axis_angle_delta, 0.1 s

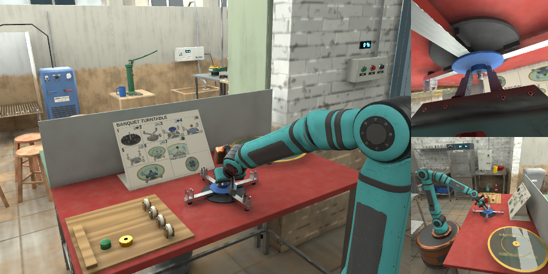R 679 112 48, 70 -2 -71, 3 100 0, 32. Camera -443 540 626, 91 -29 -30, -31 -95 -3

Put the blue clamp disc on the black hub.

position: 0.0 0.0 0.0; rotation: -0.01 1.00 0.09 0.2; gripper: 4.8
